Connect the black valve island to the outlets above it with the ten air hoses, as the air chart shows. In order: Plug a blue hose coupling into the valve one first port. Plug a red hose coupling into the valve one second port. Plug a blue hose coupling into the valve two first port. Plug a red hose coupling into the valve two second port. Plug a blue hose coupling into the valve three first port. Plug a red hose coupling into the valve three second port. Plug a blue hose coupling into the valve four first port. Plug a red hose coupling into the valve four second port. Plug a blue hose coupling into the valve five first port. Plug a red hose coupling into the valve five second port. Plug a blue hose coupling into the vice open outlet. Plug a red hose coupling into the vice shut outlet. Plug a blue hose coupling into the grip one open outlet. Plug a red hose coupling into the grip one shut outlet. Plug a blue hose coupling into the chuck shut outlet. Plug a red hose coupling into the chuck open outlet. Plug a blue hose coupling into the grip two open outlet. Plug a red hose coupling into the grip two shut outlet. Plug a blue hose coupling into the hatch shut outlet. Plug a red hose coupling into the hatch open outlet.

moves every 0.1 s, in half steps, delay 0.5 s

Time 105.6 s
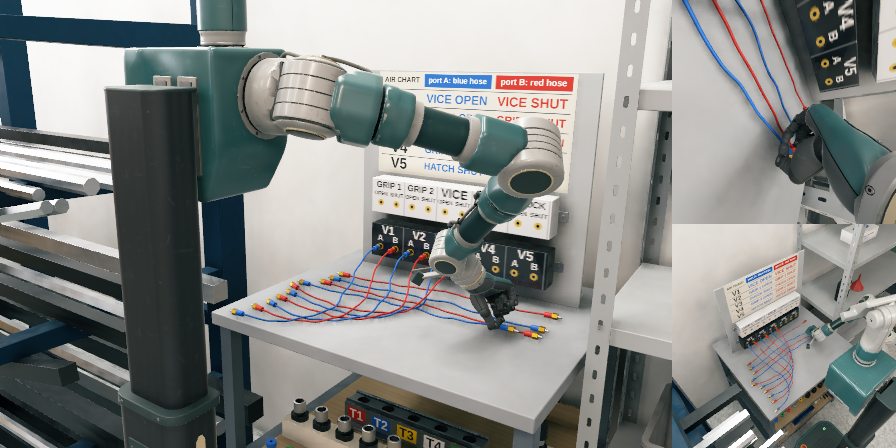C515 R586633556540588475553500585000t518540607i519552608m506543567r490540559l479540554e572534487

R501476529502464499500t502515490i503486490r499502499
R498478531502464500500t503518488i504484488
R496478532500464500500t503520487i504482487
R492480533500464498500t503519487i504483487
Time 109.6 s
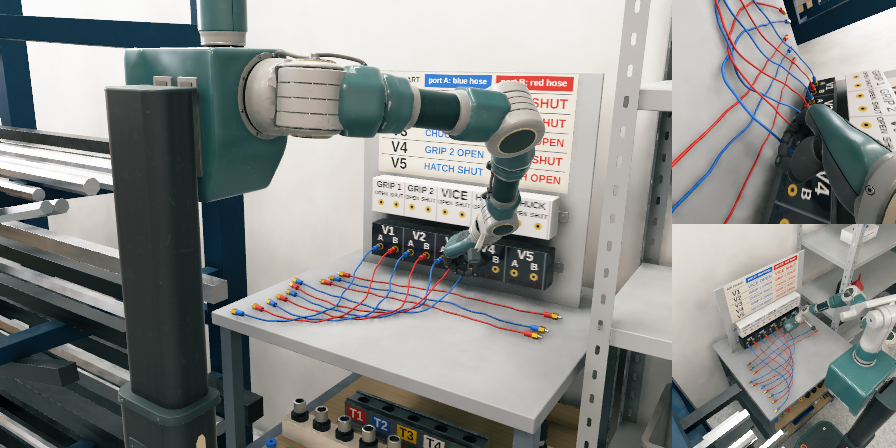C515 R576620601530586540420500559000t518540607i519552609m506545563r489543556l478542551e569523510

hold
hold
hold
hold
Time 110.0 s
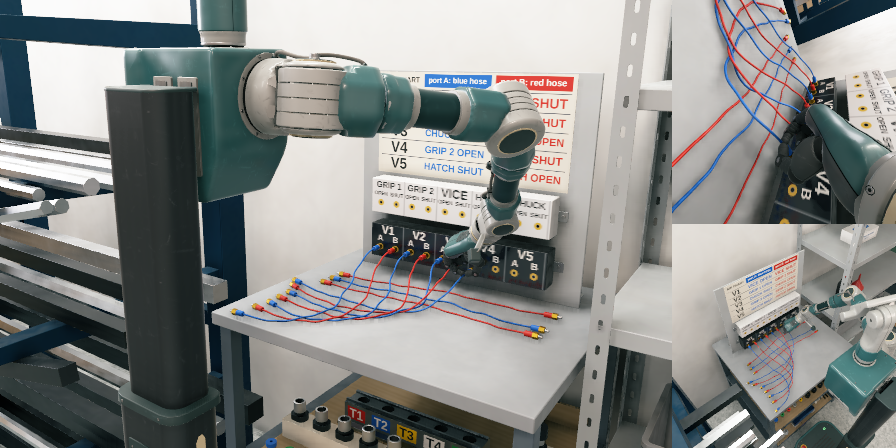C515 R576620601530586540420500559000t518540607i519552609m506545563r489543556l478542551e569523510

R502498507498494501500
R507496514498488501500
R507496520495488503500e485520527
R508498518495488503500
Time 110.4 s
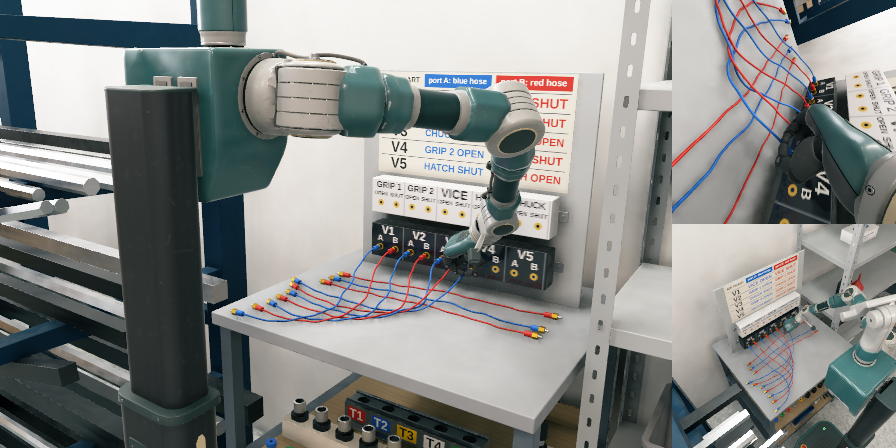C515 R576620601530586540420500559000t518540607i519552609m506545563r489543556l478542551e569523510

R505496512
R502496507
R501498504e495516505
R501498504e496518501
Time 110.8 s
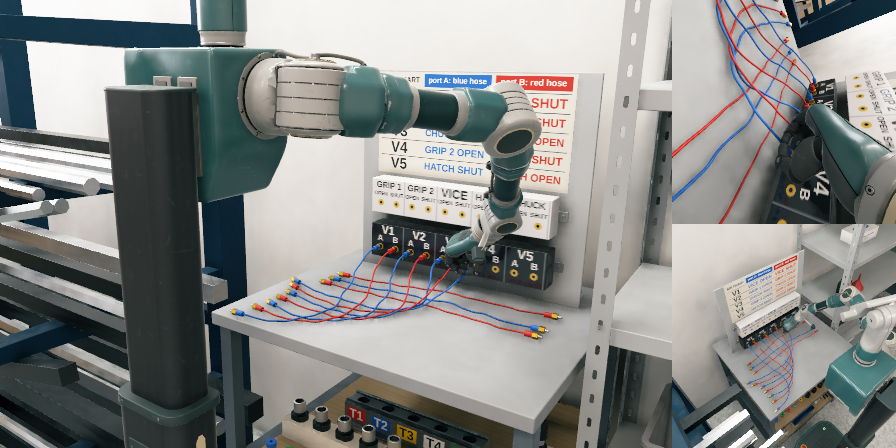C515 R577620602527587541417500556000t518540607i519552609m506545563r489543556l478542551e568523513

R503498505e495514505
R502498507e494516507
R502498509t501513492i502488492l501499500e492516506
R504496509t502515490i503486490e494516509
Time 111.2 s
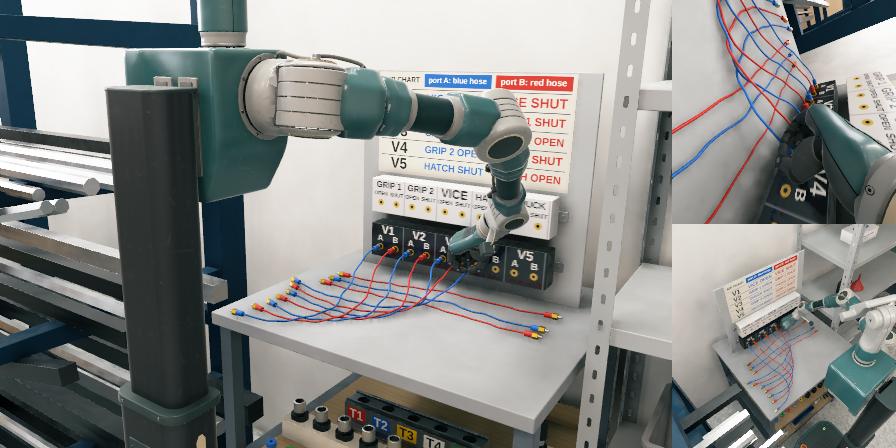C515 R579620606524588540414500551000t518540607i519552609m506545563r489543556l478542551e566526516

R507496512t502518488i503484487
R507496512t502519487i504482486
R509496515503500497500t503521485i505480485
R511494515t503523483i505479483
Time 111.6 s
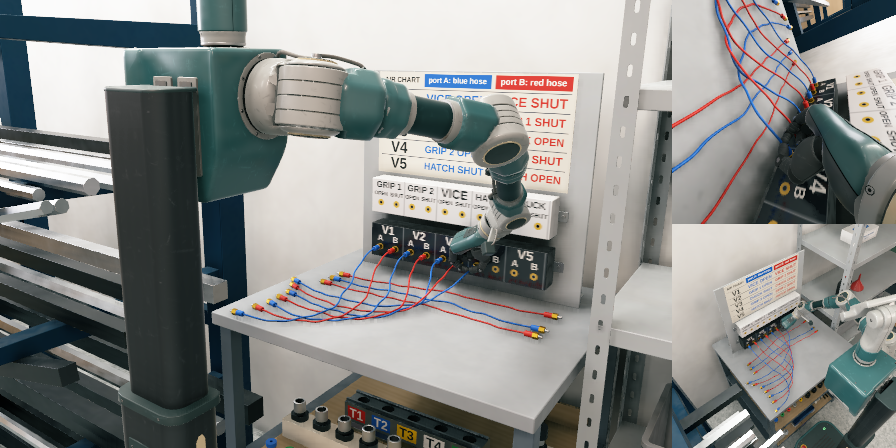C515 R579620607524588540414500551000t518540607i519552609m506545563r489543556l478542551e565528516

R513492516505500497500
R512492518505502497500
R509496515503502497500
R509494515
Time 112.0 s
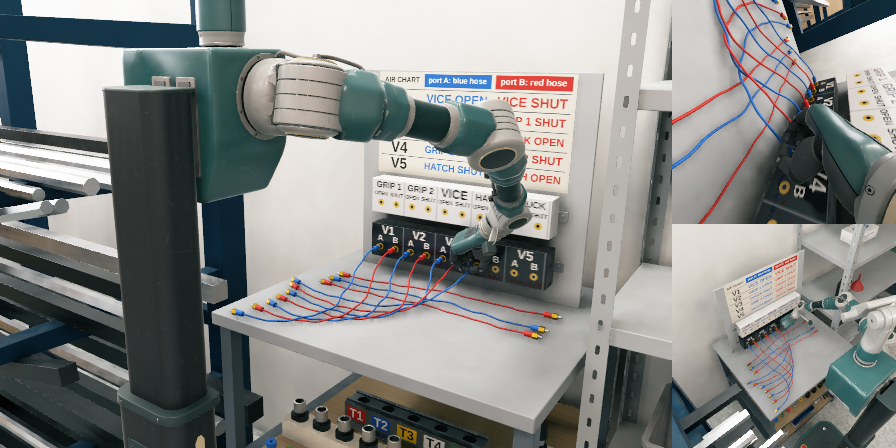C515 R580620607524589540414500551000t518540606i519552608m506545563r489543556l478542551e564530517

hold
R508494517502500499500
hold
hold
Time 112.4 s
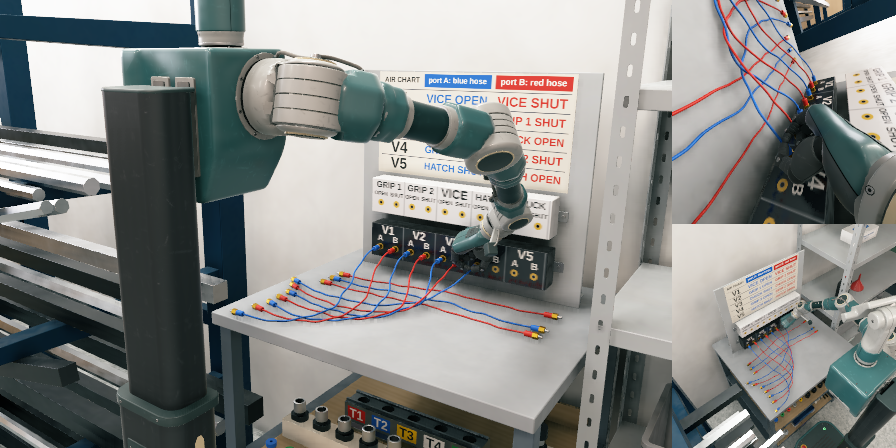C515 R581621608524588542414500551000t519540606i519551607m506545563r489543556l478542551e564532518

R505494512t503522484i505480484
R504494509t501516489i503486489m500500502r500499502l500499501
R500494506t500503497i501499497m500498507r500499504l501499503
R499494504t499493500i499509500m500499510r501497507l501498507
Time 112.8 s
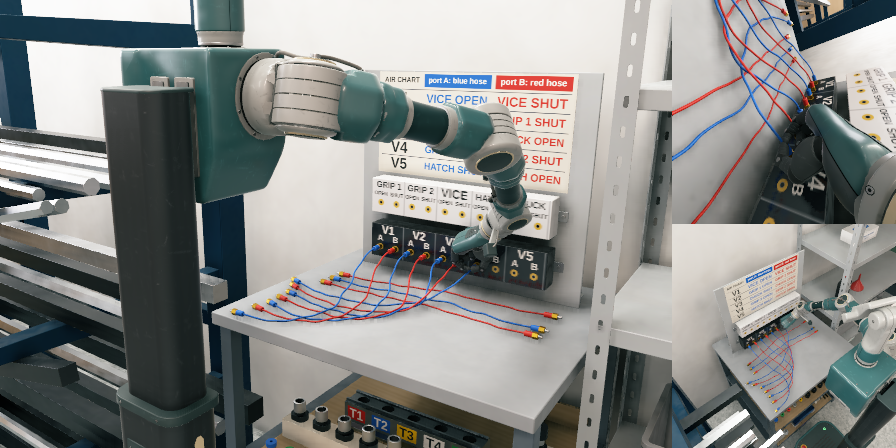C515 R581620608525587542414500551000t519540606i519551607m506545563r489543556l478542551e564532518

R498494501t499492501i498511501m500499509r500498508l500499505
R495494497t498491502i498510501r500499505
R495494495t497492503i499504501r500500502l500500502
R494492492t498496501r500500501l501499502
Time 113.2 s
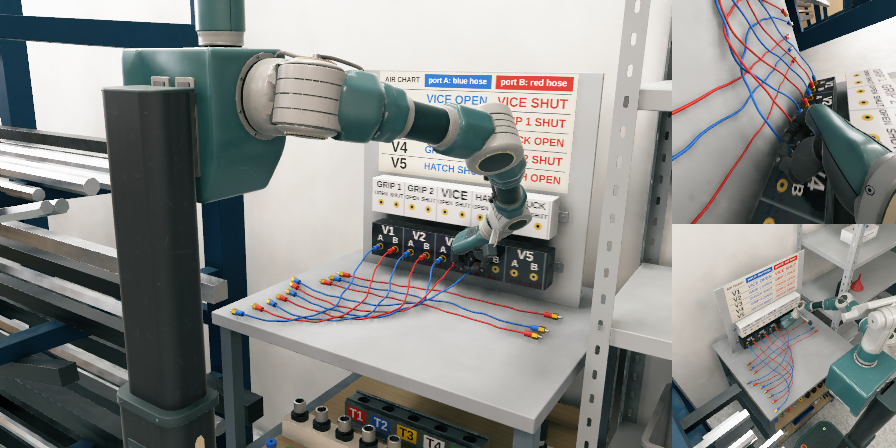C515 R581620608525587543414500551000t519540606i519551607m506545563r490543556l478541551e564531517

R492482483500502500500t499501500i500499500r500500501l501500502
R489470472500508500500
R490466465500520500500t500502500i500499500l500500501
R493470461500530500500
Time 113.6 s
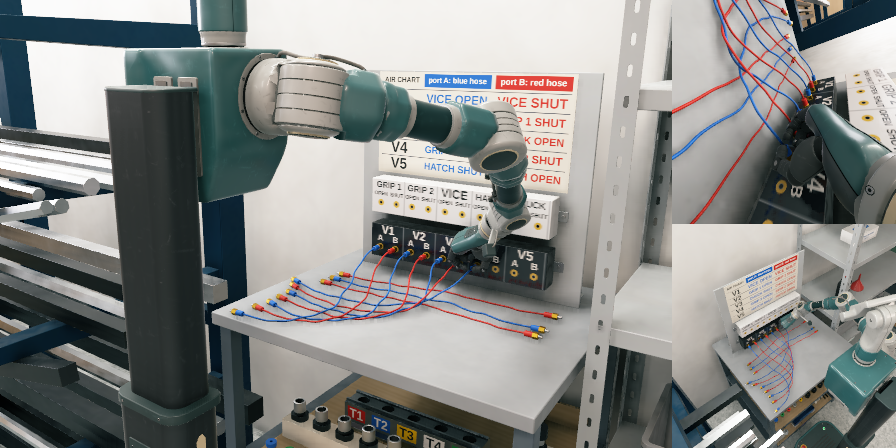C515 R581620609526587543414500551004t519533606i518562608m507543574r490540565l478540557e565530516

R498478460500536500500
R501484463500538500500
R505486464500538500500
R506488467500538502500
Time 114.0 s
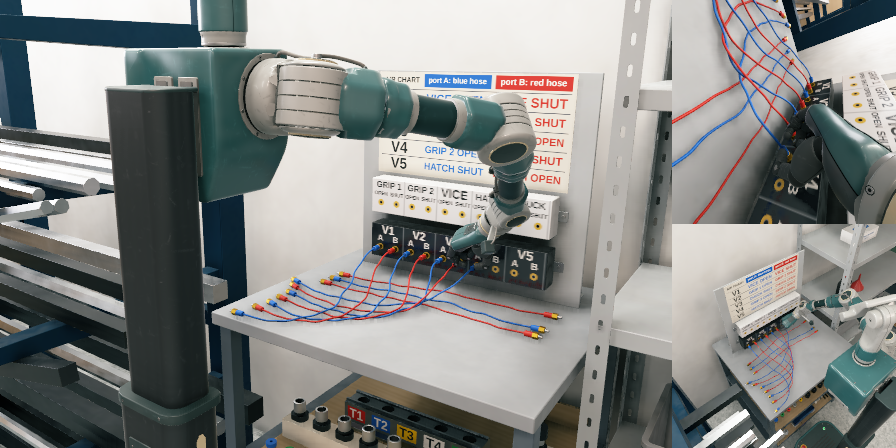C515 R580617605527587542415500553007t517531607i518563608m507543574r490540566l479539559e568526511

R507492465500538502500
R507494465498538500500
R506494467498538500500
R508496469500536500500e504498484
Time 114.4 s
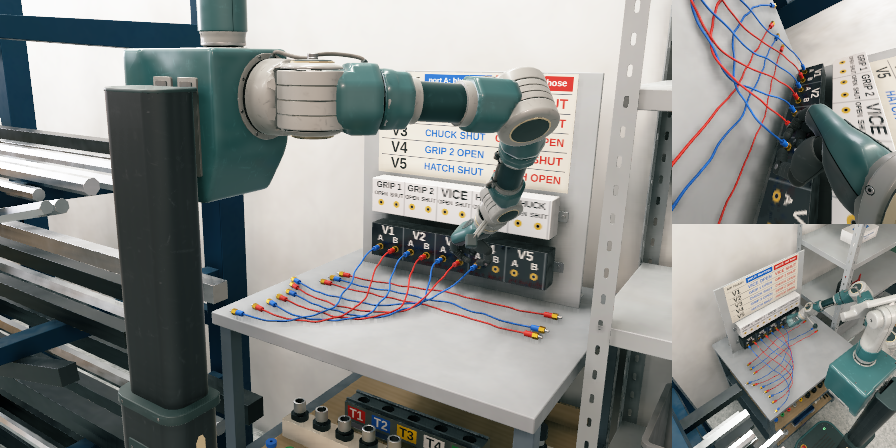C515 R580612596537586534432500573006t517532607i518562608m507543574r490540566l478539560e572516502

R508498467500536500500e506514475
R508502467500538500500e508524469
R508502467500538500500e506530469
R508502467500538500500e505534466
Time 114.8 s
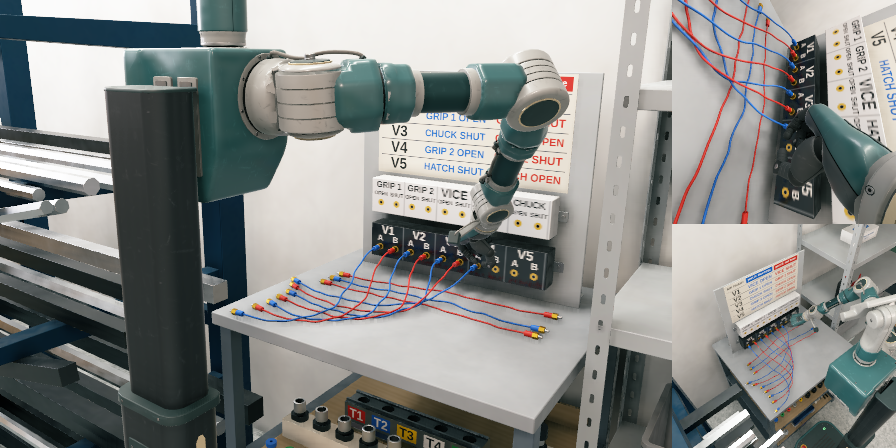C515 R583610588544587522455499589006t517532607i518562608m507543574r490540566l478539560e573509498

R508506469500536500500e503540466
R510506469500536500500e501542471
R512508468498538500500e500538477
R510510468498538500500e499528489
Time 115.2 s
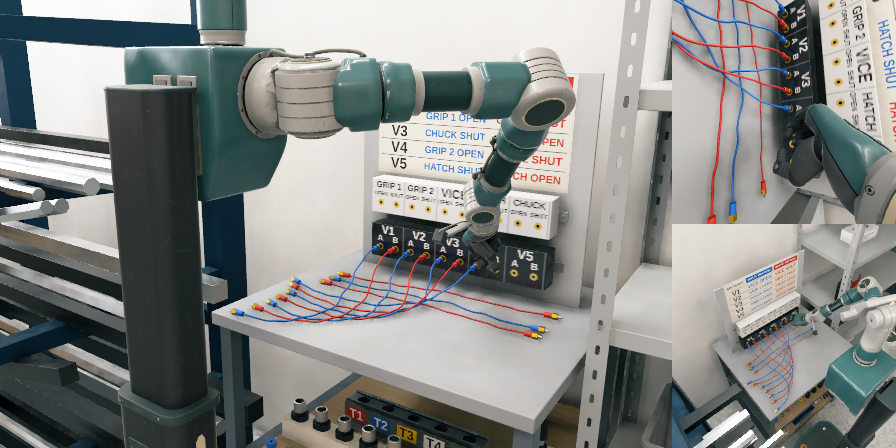C515 R585610581547588509482499598006t517532607i518562608m507543574r490540566l478539560e574510493

R512510468500538498500
R512516468500538498500
R512520468500538500500
R514524470500536500500
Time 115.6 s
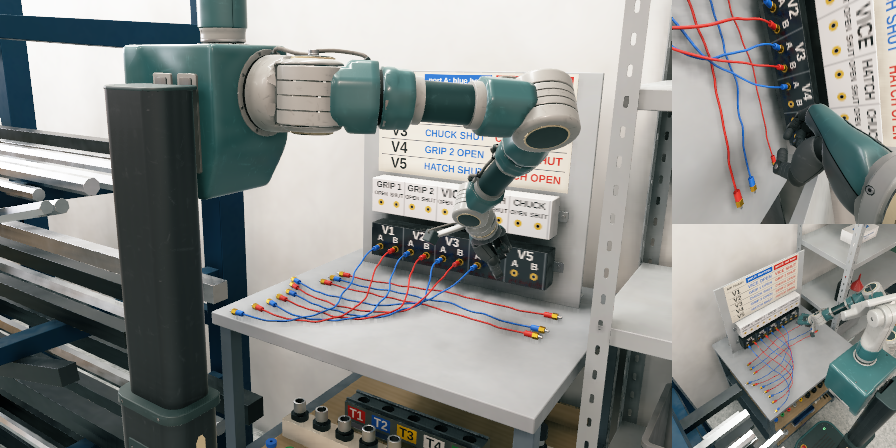C515 R588611573547588496510499599006t517532607i518562608m507543574r490540566l478539560e575518486

R515536473498528500500
R512544476498518500500e495522511
R506530485500508500500e498510510
Re500502502
